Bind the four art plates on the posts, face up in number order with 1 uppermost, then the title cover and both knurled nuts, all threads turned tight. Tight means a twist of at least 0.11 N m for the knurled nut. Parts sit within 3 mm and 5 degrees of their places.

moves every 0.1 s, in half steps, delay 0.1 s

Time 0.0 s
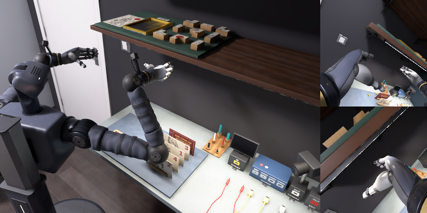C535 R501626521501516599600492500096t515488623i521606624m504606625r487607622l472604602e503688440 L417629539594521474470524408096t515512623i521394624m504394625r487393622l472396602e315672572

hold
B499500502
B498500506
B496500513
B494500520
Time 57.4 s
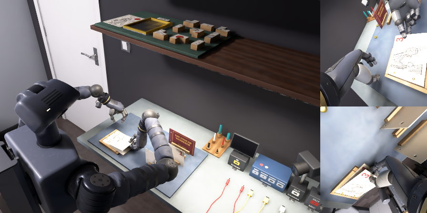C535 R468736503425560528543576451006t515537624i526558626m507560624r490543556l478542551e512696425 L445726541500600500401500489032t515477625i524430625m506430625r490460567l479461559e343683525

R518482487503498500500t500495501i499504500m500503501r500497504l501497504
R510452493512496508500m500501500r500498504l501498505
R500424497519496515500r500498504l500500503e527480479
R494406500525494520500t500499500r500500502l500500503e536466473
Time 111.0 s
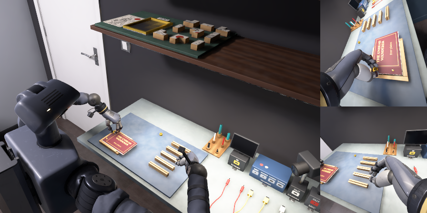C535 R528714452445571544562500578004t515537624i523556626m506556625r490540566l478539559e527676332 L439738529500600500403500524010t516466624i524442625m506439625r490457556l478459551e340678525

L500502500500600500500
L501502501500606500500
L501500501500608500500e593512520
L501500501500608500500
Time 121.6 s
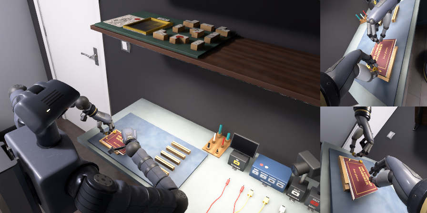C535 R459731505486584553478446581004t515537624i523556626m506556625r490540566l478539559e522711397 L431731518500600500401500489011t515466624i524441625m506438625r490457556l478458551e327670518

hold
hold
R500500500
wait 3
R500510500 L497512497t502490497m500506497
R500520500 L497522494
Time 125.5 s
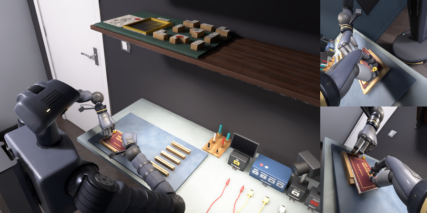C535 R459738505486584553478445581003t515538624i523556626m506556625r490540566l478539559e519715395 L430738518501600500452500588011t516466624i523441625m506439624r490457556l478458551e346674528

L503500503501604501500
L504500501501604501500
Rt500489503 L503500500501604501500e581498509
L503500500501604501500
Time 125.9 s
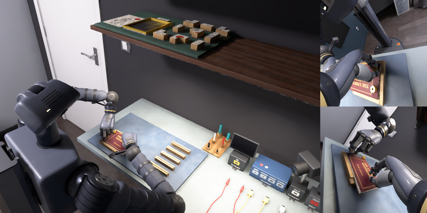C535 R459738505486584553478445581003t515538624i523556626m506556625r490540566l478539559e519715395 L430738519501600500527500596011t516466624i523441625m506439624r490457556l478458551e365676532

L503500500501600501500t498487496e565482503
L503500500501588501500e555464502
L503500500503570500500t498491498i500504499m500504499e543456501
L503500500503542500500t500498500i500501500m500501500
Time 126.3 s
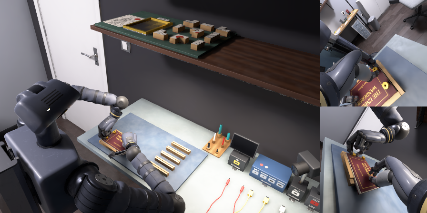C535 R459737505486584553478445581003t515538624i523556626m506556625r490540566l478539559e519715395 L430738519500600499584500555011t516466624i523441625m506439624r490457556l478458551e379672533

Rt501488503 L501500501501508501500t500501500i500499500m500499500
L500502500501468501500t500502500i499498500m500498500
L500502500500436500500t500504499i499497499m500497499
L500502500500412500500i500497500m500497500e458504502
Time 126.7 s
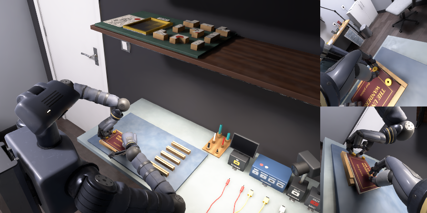C535 R459737505486584553478445581003t515538625i523556626m506556625r490540566l478539559e519716395 L431738519500600500588500548014t516468625i523439626m506437625r490457556l478458551e380669533

Rt500488502 L499500501500398500500i500498500m500499500
L499500501500394500500m500501500
L499502501500394500500e418504492
L500500500500394500500t500501500i500499500m500501500r500502502l500501502
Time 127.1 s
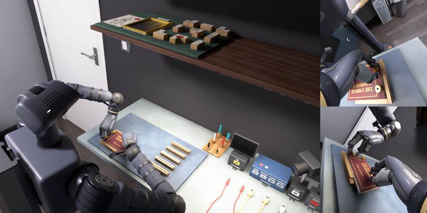C535 R459737505486584553478445581003t515538625i523556626m506556625r490540566l478539559e519716395 L431738519500600500534500594020t516471624i523436625m506435625r490457556l478458551e368671533

Rt500488502 L500500500501394499500m500499501r500501504
L499502499501394499500t499501501l501503503e404496474
L499500499501394499500i501499500r500501502l501503503
L499500499500396497500m500499500r500501505l501502503
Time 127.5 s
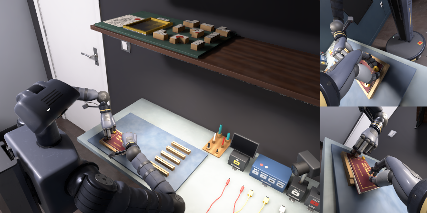C535 R459737505486584553478445581003t515538624i523556626m506556625r490540566l478539559e519715395 L431738519499600500456499590021t516472624i523435625m506435625r490458559l478460553e349670529

L499502499500402497500l500499504
L500502500500416500500r500501505l500499504
L500500500500426500500r500500502
Rt500487502 L501500499500430500500r500500502
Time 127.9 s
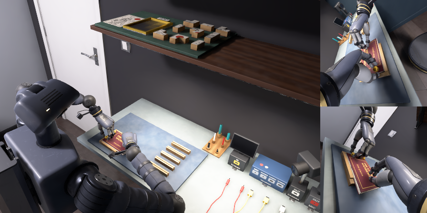C535 R459737505486584553478445581004t515537624i523556626m506556625r490540566l478539559e519715395 L430738519499600500408499538022t515472625i524434625m506434625r490459564l478461558e334669522

L500500497500432500500r500500501
Rt500488502 L500500497500434500500
L500500500500434500500
L501500501500428500500
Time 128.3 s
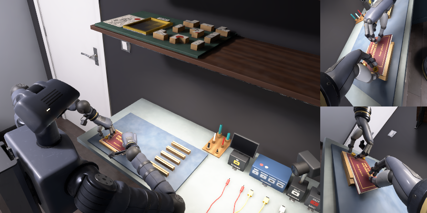C535 R459737505486584553478445581004t515537624i523556626m506556625r490540566l478539559e519715395 L430738518499600500401499488022t515472625i524434625m506434625r490460566l478461559e329669519

L501500501500422500500
L503500503501418499500
L504500501501408499500
Rt500489503 L503500500500400500500
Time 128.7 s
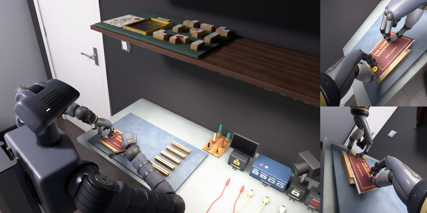C535 R459737505486584553478445581004t515537624i523556626m506556625r490540566l478539559e519715395 L430738518500600500422500437022t515472625i524434625m506434625r490460566l478461559e334672522

L501500501500408500500
L500502500501428501500t500493500i500505500m500505500e585520526
Rt500489502 L500502500500462503500
L500500500500492503500t500493500i500505500m500505500
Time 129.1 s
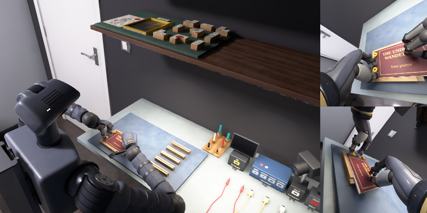C535 R459737505486584553478445581003t515538624i523556626m506556625r490540566l478539559e519715395 L431738518501600500476500403020t515471625i524435625m506435625r490460566l478461559e352678529

Lt500499499i500506500m500505500
Li500505500m500501500
L500502503t500493498i499502499m500502499
Lt500486497i499502499m500503498r500500498l501500499
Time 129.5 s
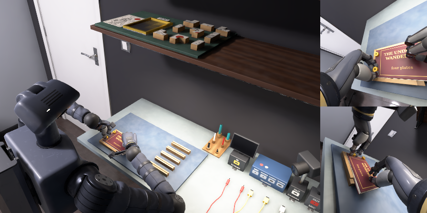C535 R459737505486584553478445581004t515538624i523556626m506556625r490540566l478539559e519715395 L430738518500600500480500402013t515469625i524441626m506440626r490460566l478461559e354678530

Lt501481495i499504498m500506497r500500497l501500497
Lt502481494i499506498
Li499507497m500507497r500500497l501500497
L501500501500506500500t501483494r500500497l501499498
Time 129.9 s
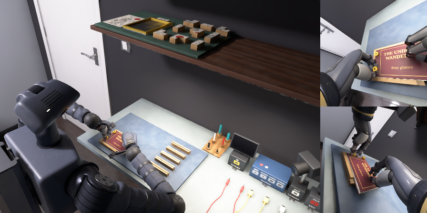C535 R459737505486584553478445581003t515538624i523556626m506556625r490540566l478539559e519715395 L430738518500600500480500402011t515466625i524441626m506440625r490460563l479461557e354678530

L501500501500532500500l501499498
L500500503500562500500r500500497l500500498
Rt500490502 L500500503500586500500
L500500500500598500500r500499497l500500498
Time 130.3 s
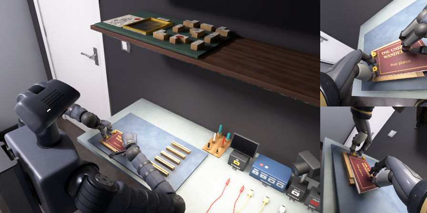C535 R459737505486584553478445581003t515538624i523556626m506556625r490540566l478539559e519715395 L430738518500600500457500410010t515466625i524441625m507440625r490460560l479460554e346676528

L500500500499594499500
L501500501499584499500e452474475
L501500501499576499500i498507498m499507497r500499498l500499499
L501500501499572499500
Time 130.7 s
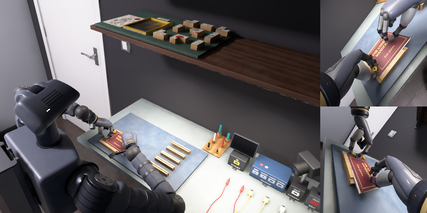C535 R459737505486584553478445581003t515538624i523556626m506556625r490540566l478539559e519715395 L430738518499600500410499457010t515466625i524441625m507440625r490459558l479460552e331671521

L501500501500570500500
L501500501501568499500r499499499l500499499
L501500501501570499500
L501500501500570500500
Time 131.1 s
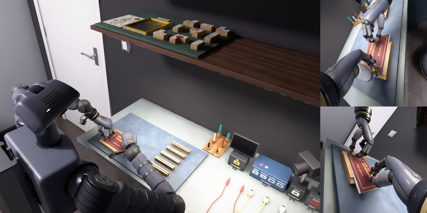C535 R459737505486584553478445581004t515538624i523556626m506556625r490540566l478539559e519715395 L430738518499600500400499507010t515466625i524440625m506440625r490458556l478459551e330669520

Rt500490503 L503500500500576500500
L503500500500588500500
L501500499499598501500e569502534
L501500499499604501500
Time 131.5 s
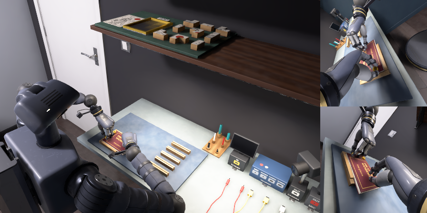C535 R459737505486584553478445581003t515538625i523556626m506556625r490540566l478539559e519715395 L430738518500600501420500560010t516466625i524440625m506440625r489458556l478458551e338670524

L501500499499606501500
L501500499500608503500
Rt501490501 L500500497501608501500e597502521
L500500497501608501500
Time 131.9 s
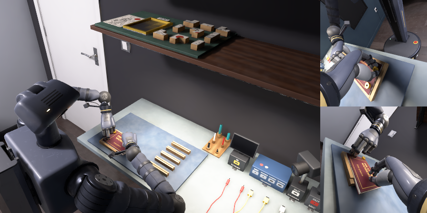C535 R459737505486584553478445581003t515538625i523556626m506556625r490540566l478539559e519715395 L430738519501600500485500599010t516466625i524440625m506440625r489458556l478458551e356672531

Rt500490501 L500500497500606503500e591486510
L500500497500606503500
L499500499503604503500
L499500499503592503500t499484495i499508497r500499500e552488499
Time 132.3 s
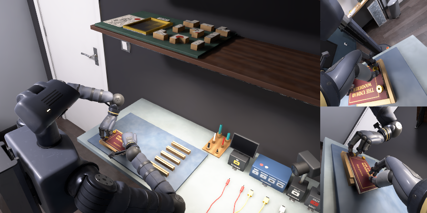C535 R459738505486584553478445581003t515538624i523556626m506556625r490540566l478539559e519715395 L431738518501600499560500580010t516466625i524440625m506440625r489458556l478458551e374670533

L500500500501572501500t499490497i499505498m500504498
Rt500491503 L500500500501544501500t500498500i500501500m500501500r500500499
L499500501501510501500t500501500i500499500m500499500r500501500
L497500500501468501500t500502500i500498500m500498500
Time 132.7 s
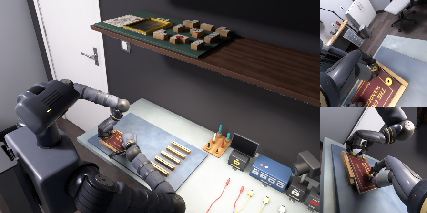C535 R459738505486584553478445581003t515538624i523556626m506556625r490540566l478539559e519715395 L431738518501600500592499539011t516466625i524440625m506440625r490457556l478458551e381669533

L499500501501434501500t500503500i500496500m500496500
L499500501500412500500t500505499i500494500m500495500r500500501l500500501e458504502
Rt499490502 L499500501499400499500t500504499i500496500r500501502l500501504
L499500501499394499500r500501506l500501503
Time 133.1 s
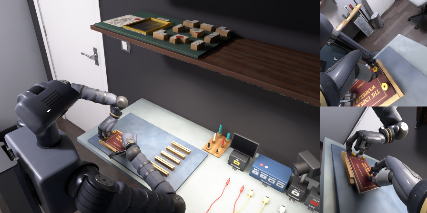C535 R459737505486584553478445581003t515538625i523556626m506556625r490540566l478539559e519715395 L431738518500600501568500573019t516470625i524436625m506436625r490458556l478458551e376670533

L499502501500392500500t499501500r500501505l501502505e418504492
L500500500500394500500t499500500l501500503
L500500500499394499500r500500502l500500503
Rt499490501 L500502500499394499500r500500502l500500502e406492476
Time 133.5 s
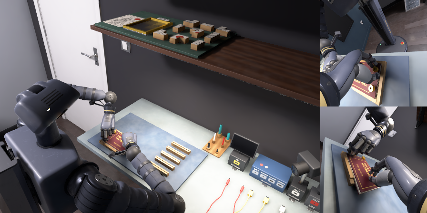C535 R459737505486584553478445581003t515538625i523556626m506556625r490540566l478539559e519715395 L430738518499600501495499600024t515473624i524434625m506434625r490459562l478460556e359670532

L499500501501394499500r500500502
L500500500501396499500r500500502l501500501
L500500500500400497500r500500502l501500501
L500500500499414499500r500500502
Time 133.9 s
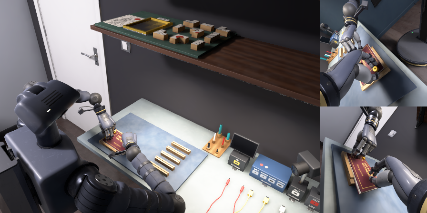C535 R459738505486584553478445581004t515537624i523556626m506556625r490540566l478539559e519715395 L430738518499600501425499566024t515473624i524434625m506434625r490459564l478460558e340669525

Rt500491502 L501498499500426500500
L501500499500430500500l500501501
L501500499500432500500
Rt500492503 L500500500500434500500
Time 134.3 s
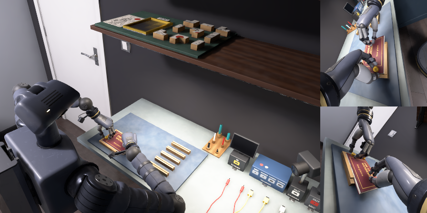C535 R459738505486584553478445581004t515537624i523556626m506556625r490540566l478539559e519715395 L430738518499600500401499513024t515473624i524434625m506434625r490460566l479460559e331669520

L500500500500434500500
L501502501500428500500
L501500501500422500500
L503500503501418499500
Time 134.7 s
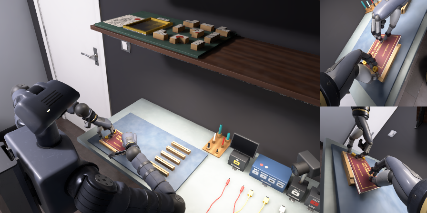C535 R459737504486584553478445581003t515538625i523556626m506556625r490540566l478539559e519715395 L430738518499600500407499463024t515473624i524434625m506434625r490460566l478461560e330670520

L503500503501408499500
L503500503500400500500
L503500503500408500500
Rt500491501 L501500501500426500500t500495500i500505500m500505500
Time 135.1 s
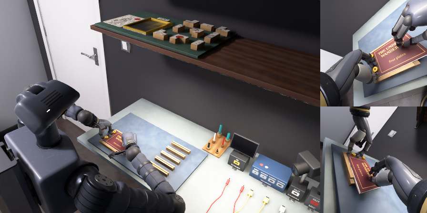C535 R459737504486584553478445581003t515538625i523556626m506556625r490540566l478539559e519715395 L430738518500600500450500413024t515473624i524434625m506434625r490460566l478461560e344675527

L500502500500462503500
L499502501500492503500i500505500m500505500
Li500506500m500505500
Rt499491502 Lt500501500i500505500m500505500
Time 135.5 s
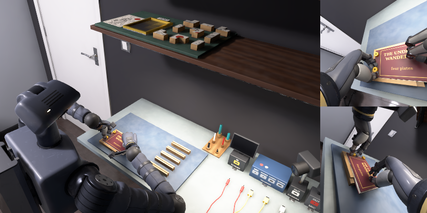C535 R459738505486584553478445581003t516538624i523556626m506556625r490540566l478539559e519715395 L431738518500600500481500402015t515469624i524438625m506439625r490460566l478461560e354678530

Li500506500m500505500
Lt500497499i499502499m500501499
Lt500490497i499503498m500502498r500500499l500500499
Lt501485496i498505498m500504497r500500497l501500497
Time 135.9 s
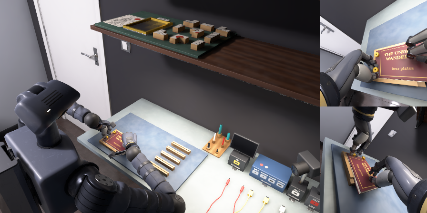C535 R459738505486584553478445581003t515538624i523556626m506556625r490540566l478539559e519715395 L430738518500600500480500402013t515470624i524442626m506442626r490460566l478461560e354678530

L501500499500508500500t501484495i498507497m500506497
L500500500500534500500t501486496r500500497l501499497
L500500500500564500500i499508497r500500497l501499497
Rt499491503 L500500500500586500500
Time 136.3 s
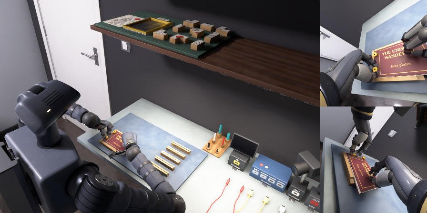C535 R459738505486584553478445581003t515538624i523556626m506556625r490540566l478539559e519715395 L431738518500600500464500407011t516468624i524442625m506442625r490460563l479461556e351677529

L500500500500596500500r500500497l500500498
L499500501500592500500i498507498l500500498e426470465
L499500501499584499500t500487496r500499497l500500498
L500500500499578499500
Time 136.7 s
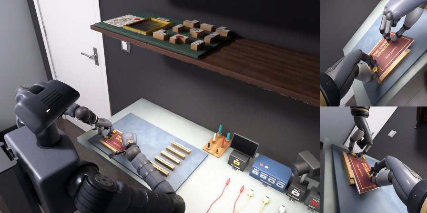C535 R459737505486584553478445581003t515538625i523556626m506556625r490540566l478539559e519715395 L430738518499600500413499450010t516467624i524442625m506442625r490460559l479460553e333672522

L500500500499572499500i498508497r500499498l500499498
L500500503499568499500
Rt499490501 L500500503500568500500
L500500503500570500500r500499499l500499499
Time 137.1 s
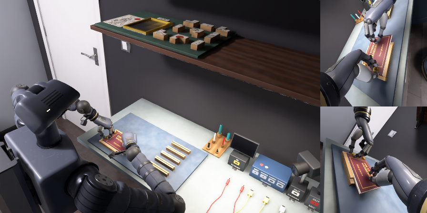C535 R459737504486584553478445581003t515538625i523556626m506556625r490540566l478539559e519715395 L430738518500600500400500501010t516467624i524442625m506442625r490459557l478459551e329670519

L500500503500570500500e528498517
L501500501500576500500
L500500500500588500500
L500500500500598500500e568504533
